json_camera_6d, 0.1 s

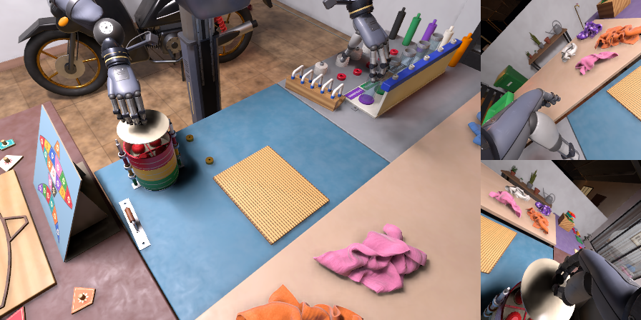R -269 -115 801, 7 79 61, 36 55 -76, 16, tips 15 32 124, 21 65 126, 4 62 125, -12 58 122, -28 59 109. L 337 -263 848, -1 65 76, -56 -63 53, 96, tips 15 12 123, 21 -106 124, 4 -106 125, -13 -107 122, -28 -104 102. Base. Camera 818, 1 -65 -76
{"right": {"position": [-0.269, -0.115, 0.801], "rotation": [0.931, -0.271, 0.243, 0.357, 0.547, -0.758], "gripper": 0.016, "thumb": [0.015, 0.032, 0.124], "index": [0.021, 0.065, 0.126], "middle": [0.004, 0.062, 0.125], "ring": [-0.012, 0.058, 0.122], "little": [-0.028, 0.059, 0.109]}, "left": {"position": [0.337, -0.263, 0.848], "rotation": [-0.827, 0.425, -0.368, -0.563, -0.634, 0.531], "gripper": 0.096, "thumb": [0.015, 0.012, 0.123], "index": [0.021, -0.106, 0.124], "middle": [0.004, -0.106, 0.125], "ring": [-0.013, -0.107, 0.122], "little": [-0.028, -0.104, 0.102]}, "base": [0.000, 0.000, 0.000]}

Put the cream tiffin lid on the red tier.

{"right": {"position": [-0.278, -0.120, 0.817], "rotation": [0.918, -0.298, 0.262, 0.389, 0.542, -0.745], "gripper": 0.002, "thumb": [0.017, 0.048, 0.119], "index": [0.020, 0.054, 0.123], "middle": [0.004, 0.057, 0.123], "ring": [-0.012, 0.058, 0.122], "little": [-0.028, 0.059, 0.109]}, "left": {"position": [0.337, -0.262, 0.848], "rotation": [-0.827, 0.426, -0.368, -0.563, -0.633, 0.531], "gripper": 0.096, "thumb": [0.015, 0.012, 0.123], "index": [0.021, -0.106, 0.124], "middle": [0.004, -0.106, 0.125], "ring": [-0.013, -0.107, 0.122], "little": [-0.028, -0.104, 0.102]}, "base": [0.000, 0.000, 0.000]}
